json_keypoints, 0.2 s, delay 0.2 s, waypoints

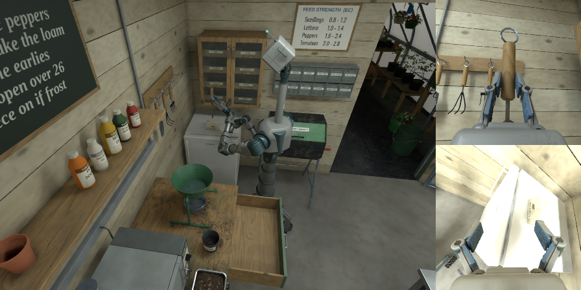R 524 -153 1002, 78 20 -60, 57 -64 52, 96. L 581 -17 1358, 68 29 68, 39 -92 0, 26. Base. Camera -510 1379 2193, 48 -64 -60, -81 -59 -1
{"right": {"points": [430.6, -176.8, 1073.8, 490.7, -116.0, 971.5, 556.5, -189.8, 1032.2]}, "left": {"points": [499.8, -51.6, 1276.6, 590.2, -38.2, 1357.7, 572.5, 3.9, 1357.6]}, "base": [0.0, 0.0, 0.000]}

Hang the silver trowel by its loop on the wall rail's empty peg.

{"right": {"points": [430.1, -177.3, 1073.8, 490.3, -116.3, 971.7, 556.1, -190.2, 1032.3]}, "left": {"points": [499.5, -52.5, 1276.9, 585.1, -28.0, 1358.0, 577.4, -9.4, 1358.0]}, "base": [84.7, 8.9, -0.051]}
